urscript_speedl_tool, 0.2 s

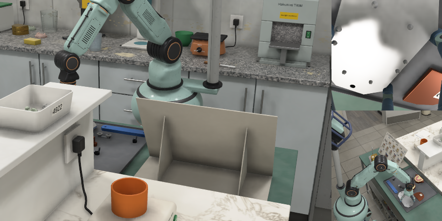R -346 716 1737, 0 100 0, -39 0 -92, 128, tips 0 -80 147, 58 36 150, -57 36 150. Base. Camera 741, 1 35 94, 100 -3 0

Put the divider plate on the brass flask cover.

speedl(in_tool([0.000, 0.000, 0.000, 0.00, 0.00, 0.00]), a=5)
rq_move(58)
set_thumb([0.000, 0.011, 0.001])
set_index([0.012, -0.014, -0.003])
set_middle([-0.004, -0.014, -0.003])
set_base([0.000, 0.000, 0.00])
